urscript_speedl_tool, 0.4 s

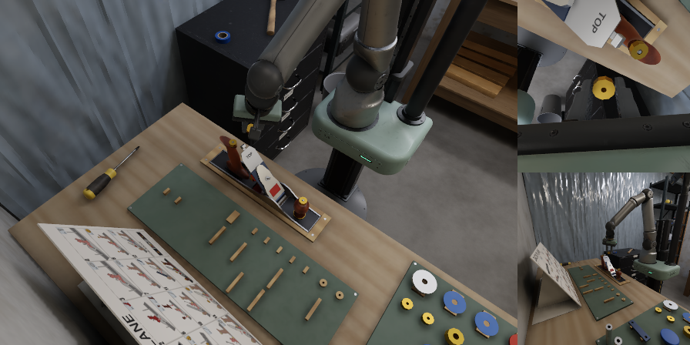R -2 669 611, -12 96 27, -99 -13 1, 27. Base. Camera 1639, 2 82 57, 100 -3 0

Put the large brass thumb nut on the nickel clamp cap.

speedl(in_tool([0.167, -0.114, -0.112, -0.45, -0.54, -1.11]), a=5)
rq_move(255)
set_base([0.000, 0.000, 0.000])
